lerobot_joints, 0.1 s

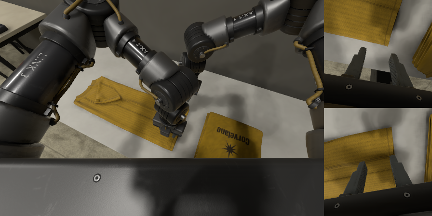R joints 105 12 -119 109 -61 6 29, 470 -105 160, 0 0 -100, -41 -91 0, 43. L joints 101 -14 -107 124 -68 -2 21, 291 -27 160, 0 0 -100, -41 -91 0, 43. Torso joints 788. Base. Head 0 60. Camera 117 -1 667, 50 0 -87, 0 -100 0
{"right_j1.pos": 104.9, "right_j2.pos": 11.8, "right_j3.pos": -119.3, "right_j4.pos": 109.2, "right_j5.pos": -60.7, "right_j6.pos": 5.5, "right_j7.pos": 29.2, "right_grip.pos": 39, "left_j1.pos": 100.8, "left_j2.pos": -13.5, "left_j3.pos": -106.6, "left_j4.pos": 124.0, "left_j5.pos": -68.3, "left_j6.pos": -1.6, "left_j7.pos": 21.1, "left_grip.pos": 39, "t1.pos": 788.4, "forward.pos": 0.0, "left.pos": 0.0, "turn_left.pos": 0.0, "pan.pos": 0.0, "tilt.pos": 60.1}

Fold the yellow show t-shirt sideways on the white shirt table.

{"right_j1.pos": 105.3, "right_j2.pos": 11.9, "right_j3.pos": -119.3, "right_j4.pos": 109.3, "right_j5.pos": -60.7, "right_j6.pos": 5.9, "right_j7.pos": 29.3, "right_grip.pos": 39, "left_j1.pos": 101.2, "left_j2.pos": -13.4, "left_j3.pos": -106.3, "left_j4.pos": 124.1, "left_j5.pos": -68.3, "left_j6.pos": -1.2, "left_j7.pos": 21.2, "left_grip.pos": 39, "t1.pos": 763.8, "forward.pos": 0.0, "left.pos": 0.0, "turn_left.pos": 0.0, "pan.pos": -0.1, "tilt.pos": 60.1}
